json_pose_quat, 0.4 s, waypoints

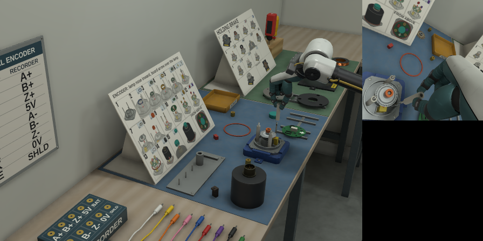R 474 -482 165, 0 0 -100, 93 -36 0, 0, tips 16 36 124, 16 58 125, 7 45 63, -11 43 56, -22 42 50. Base. Camera 150 844 797, 40 -79 -46, -89 -46 0
{"arm": {"position": [0.474, -0.482, 0.165], "rotation": [0.000, 0.824, 0.566, 0.001], "gripper": 0.000, "thumb": [0.016, 0.036, 0.124], "index": [0.016, 0.058, 0.125], "middle": [0.007, 0.045, 0.063], "ring": [-0.011, 0.043, 0.056], "little": [-0.022, 0.042, 0.050]}, "base": [0.000, 0.000, 0.000]}

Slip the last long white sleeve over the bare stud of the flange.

{"arm": {"position": [0.474, -0.482, 0.160], "rotation": [0.006, 0.827, 0.563, 0.007], "thumb": [0.016, 0.044, 0.122], "index": [0.017, 0.050, 0.123], "ring": [-0.011, 0.043, 0.055], "little": [-0.021, 0.041, 0.051]}}
